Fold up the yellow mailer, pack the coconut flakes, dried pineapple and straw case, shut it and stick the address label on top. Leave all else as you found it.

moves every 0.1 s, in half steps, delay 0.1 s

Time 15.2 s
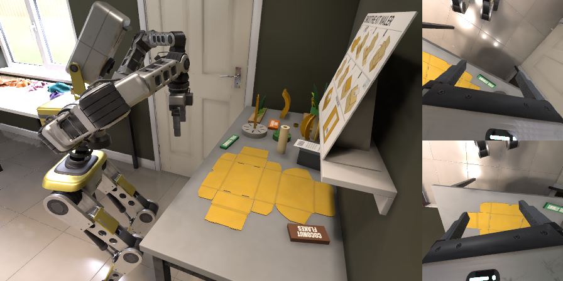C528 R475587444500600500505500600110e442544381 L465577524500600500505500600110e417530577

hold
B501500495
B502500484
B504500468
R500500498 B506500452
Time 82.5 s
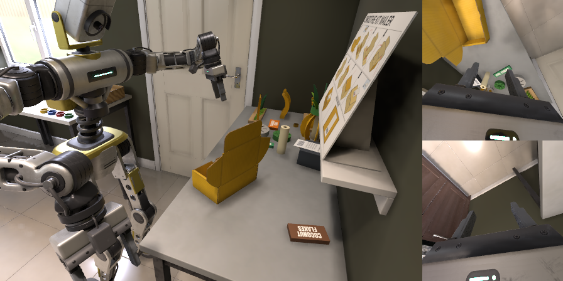C528 R458606321527594479562500578078e371550341 L511574486527596493471515594059e484547556

B501500503
B503500512
B505500526
B508500540
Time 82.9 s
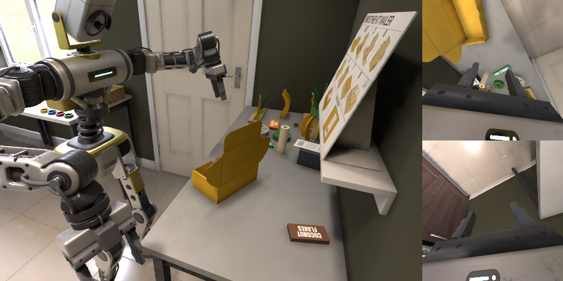C528 R462606322528594480560500580078e373550341 L511573488527596494469515594059e483547557

R504500503 L502500502 B511501552
B513501562
L502500502 B514501569
B515501574
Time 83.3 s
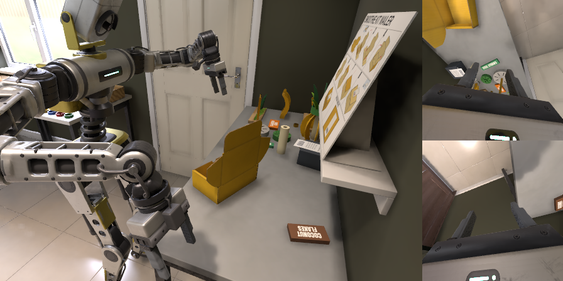C528 R490606335531594484547500588078e397550339 L512573507528596498454515587059e473547568

R500498500 B516501576
B516501575
B515501572
B513501566
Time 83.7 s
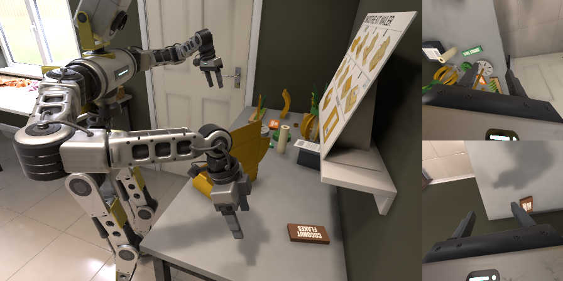C528 R523606360533594491526500597078e432550343 L507573532528596505436515575059e456547583

B512501558
B510500547
B507500535
R498500498 B504500522
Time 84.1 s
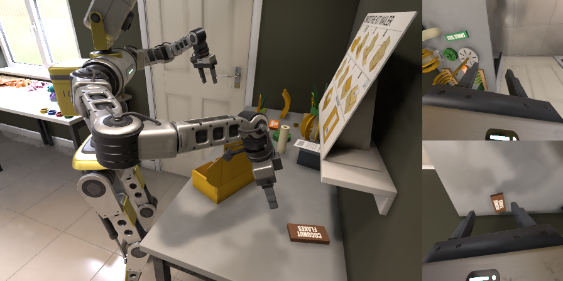C528 R545606383534594497509500600078e462550352 L499573550526596509424515563059e438547593

L498498498
R496500497 L501500496
hold
hold
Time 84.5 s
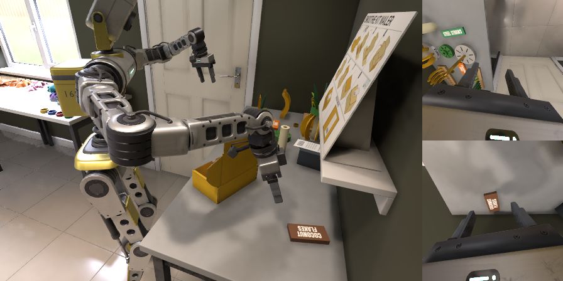C528 R546606385534594498507500600078e464550353 L498573551526596510423515562059e437547593

L500500502
hold
hold
R504504499
R523530496
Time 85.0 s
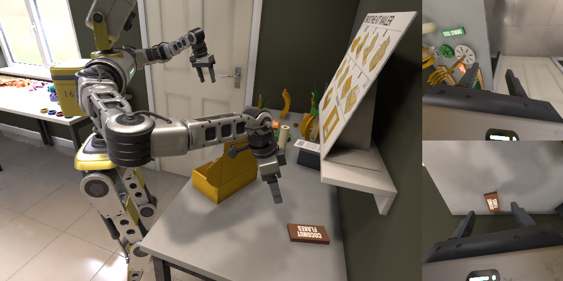C528 R546606385534594498507500600078e464550353 L498573551526596510423515562059e436547593

R544558491
R555570487500502500500
R557570485
R557570487498502500500
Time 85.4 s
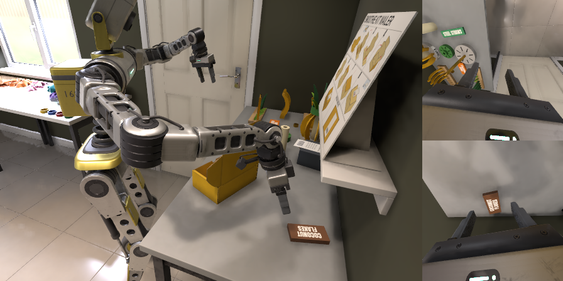C528 R554616383534594498508499600078e469554358 L498573551526596510423515562059e436547593

R553566489
R534542491
R513514496500502498500
hold
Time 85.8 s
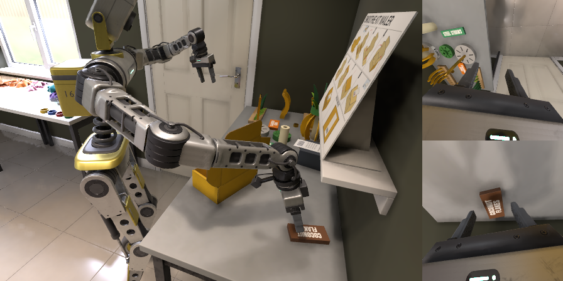C528 R564629381534594497509500600078e477561367 L498573551526596510423515562059e436547593

R500498500
hold
hold
hold
R500498500
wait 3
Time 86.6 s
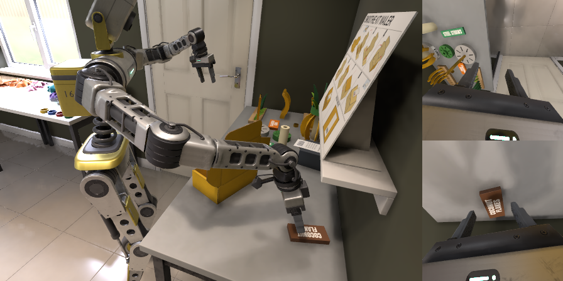C528 R564629381534594497509500600078e477560367 L498573551526596510423515562059e436547593

R511526498
R521554497
R522564500
R520556499500500500497
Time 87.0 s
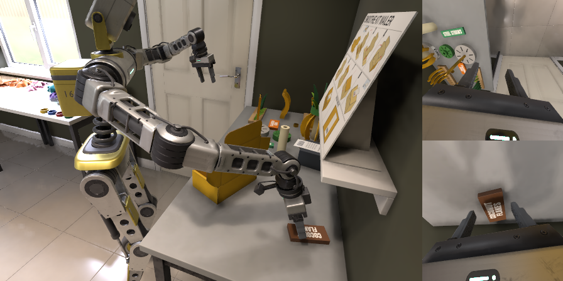C528 R568638381534594497509500600078e480565373 L498573551526596510423515562059e436547593

R512538498
R506518499500500500497
R502506498
R502502500500500500497
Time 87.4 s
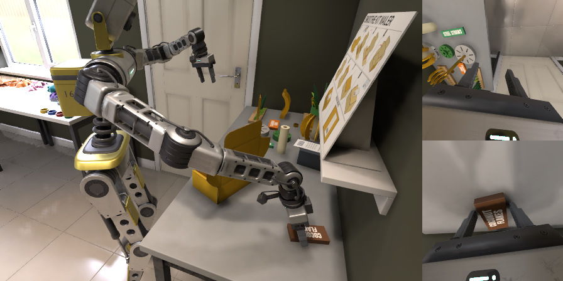C528 R570643380534594497509500600072e483568378 L498573551526596510423515562059e436547593

hold
R500498500500500500497
hold
R500500498498500500497
